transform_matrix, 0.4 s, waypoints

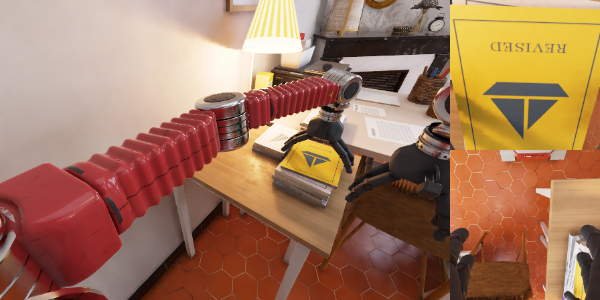R 543 -66 134, 0 0 -100, 0 100 0, 126, tips 18 -74 147, 18 74 147, -18 74 147, -18 -74 147. L 705 123 68, 0 0 -100, 7 -100 0, 126, tips 18 98 129, 18 -100 130, -18 -98 132, -18 99 131. Camera 130 52 475, 64 48 -60, 60 -80 0
right matrix: -1.000 0.000 -0.002 0.543 0.000 1.000 0.000 -0.066 0.002 0.000 -1.000 0.134; gripper: 0.126; thumb: 0.018 -0.074 0.147; index: 0.018 0.074 0.147; middle: -0.018 0.074 0.147; ring: -0.018 -0.074 0.147
left matrix: 0.998 0.067 0.003 0.705 0.067 -0.998 0.001 0.123 0.003 -0.001 -1.000 0.068; gripper: 0.126; thumb: 0.018 0.098 0.129; index: 0.018 -0.100 0.130; middle: -0.018 -0.098 0.132; ring: -0.018 0.099 0.131

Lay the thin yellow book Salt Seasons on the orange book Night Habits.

left matrix: 0.998 0.066 0.005 0.706 0.066 -0.998 0.001 0.123 0.005 0.000 -1.000 0.064; thumb: 0.018 0.081 0.143; index: 0.018 -0.082 0.142; middle: -0.018 -0.084 0.140; ring: -0.018 0.083 0.142
